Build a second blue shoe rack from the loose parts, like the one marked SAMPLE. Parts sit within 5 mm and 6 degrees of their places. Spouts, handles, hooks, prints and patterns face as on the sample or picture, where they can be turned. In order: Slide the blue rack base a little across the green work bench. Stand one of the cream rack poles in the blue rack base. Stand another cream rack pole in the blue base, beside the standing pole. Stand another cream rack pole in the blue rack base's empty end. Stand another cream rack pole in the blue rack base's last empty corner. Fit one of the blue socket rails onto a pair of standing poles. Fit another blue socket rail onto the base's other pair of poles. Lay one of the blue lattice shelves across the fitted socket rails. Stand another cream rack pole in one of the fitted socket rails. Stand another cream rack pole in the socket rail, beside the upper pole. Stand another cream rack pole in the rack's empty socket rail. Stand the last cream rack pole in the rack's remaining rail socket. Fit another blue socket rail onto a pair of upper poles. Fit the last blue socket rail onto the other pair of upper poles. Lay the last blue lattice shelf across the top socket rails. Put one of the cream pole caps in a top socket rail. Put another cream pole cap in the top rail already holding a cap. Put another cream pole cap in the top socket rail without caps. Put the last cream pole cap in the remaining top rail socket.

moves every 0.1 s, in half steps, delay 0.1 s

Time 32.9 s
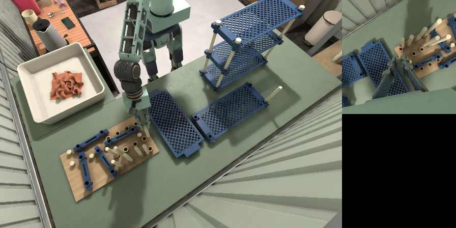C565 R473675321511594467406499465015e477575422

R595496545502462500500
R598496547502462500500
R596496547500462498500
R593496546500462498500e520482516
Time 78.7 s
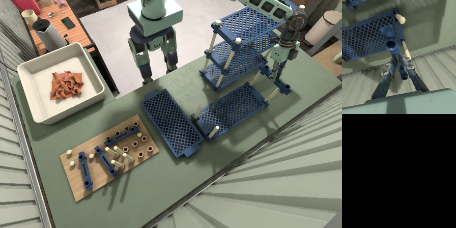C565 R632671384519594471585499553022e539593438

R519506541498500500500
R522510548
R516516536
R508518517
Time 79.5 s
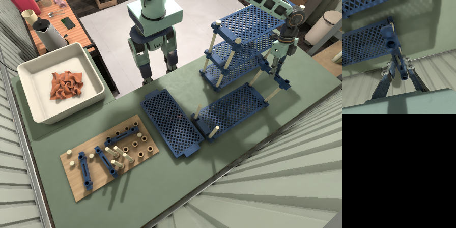C565 R637676394519594471585500553022e542592442

R500508500
R500512500500502502500
R500520500
R498526500
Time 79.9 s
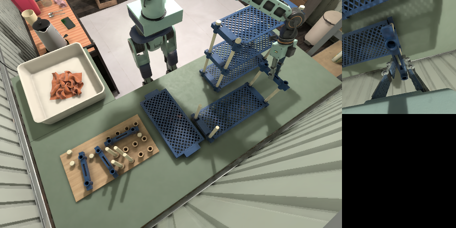C565 R637678394518594471585500553022e543594442

R498524500
hold
hold
hold
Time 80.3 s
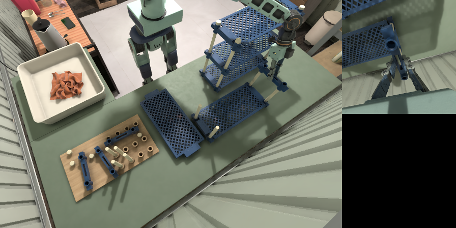C565 R637680394518594470585500553022e543595442

R498516500502498502500
R498524500
R496530503
R496532503503498505500
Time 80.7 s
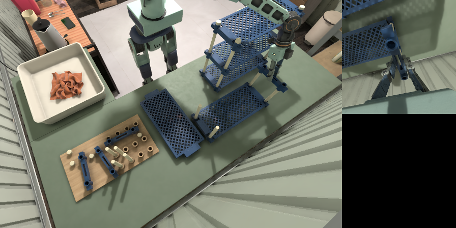C565 R637682394519594470585500553022e543595442

R496528503
hold
hold
R498516500502500502500
R498506500502500502514
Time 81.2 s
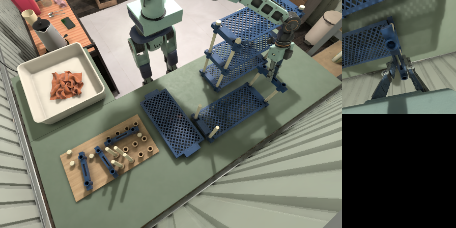C565 R637682394519594470585500553022e544596442

R498504500
hold
R500498498500500500500
hold
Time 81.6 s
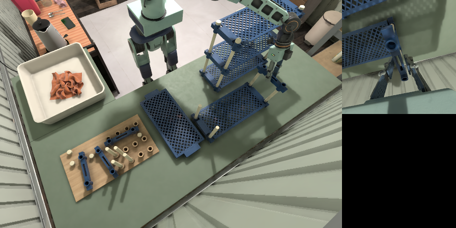C565 R637683394518594471585500553036e543596442

hold
hold
R500486500
R500470502
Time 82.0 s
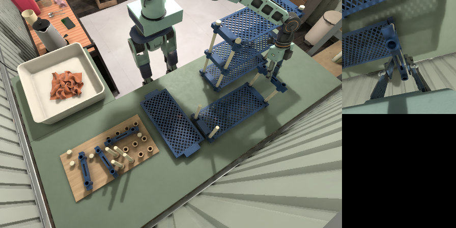C565 R637683394518594471585500553036e543596442

R500450500
R500440500
R500444500
R500456502
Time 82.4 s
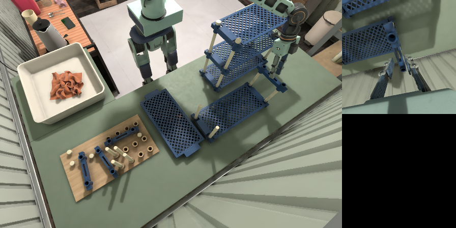C565 R637671394518594471584500553036e542592443

R500478500
hold
hold
R500500500
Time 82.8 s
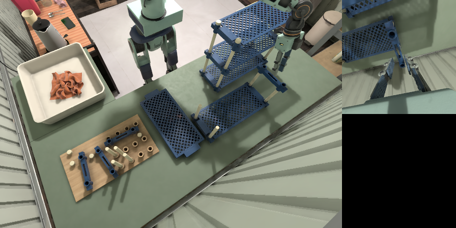C565 R637667394518594471584500553036e542590444

hold
B500498500
B500494500
B500487500
B500481500
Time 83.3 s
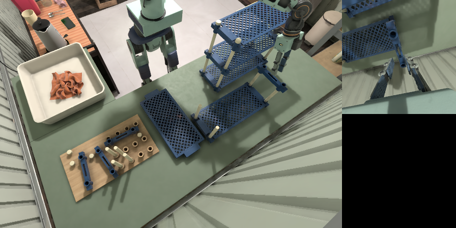C565 R636667393518594471585501553036e541590443

B500475500
B500471500
B500468500
B500467500
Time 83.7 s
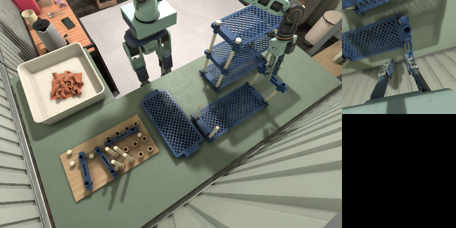C565 R626667387518594471585501553036e533590438

B500467500
B500467500
B500469500
B500473500
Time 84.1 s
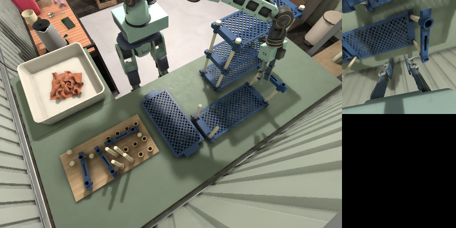C565 R613667379518594471585500553036e520590430

B500478500
B500484500
B500491500
hold
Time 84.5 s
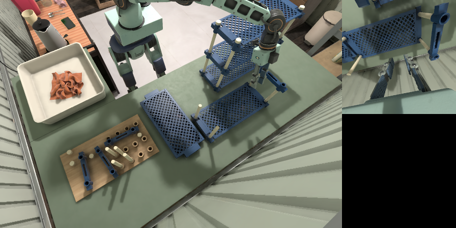C565 R606667374518594471584500553036e512590424

hold
hold
hold
R496500499500500500505
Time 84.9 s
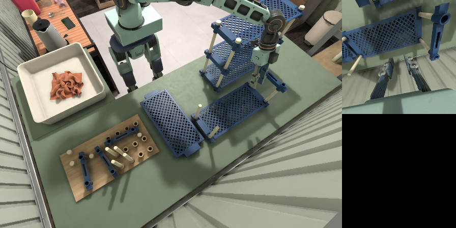C565 R606667374518594471584500553036e511590424

R482500492
R461498480502504498500
R434496467503510495500
R416496459505516495500
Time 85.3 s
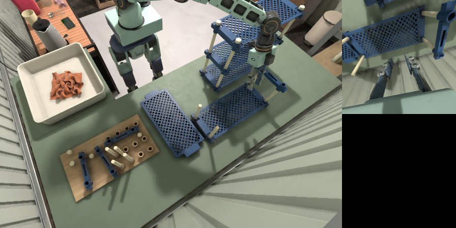C565 R600667371519594471586499552041e507586422

R409496456509524492500
R411496455510530488500
R409496456510534488500
R411496455510534490500
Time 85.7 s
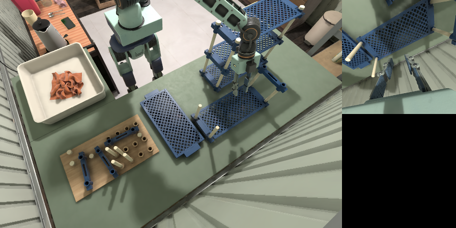C565 R580666361520594472594490534041e493573416

R413496457510534490500
R413498457510534488500
R413496457510532488500
R413496457510532490500
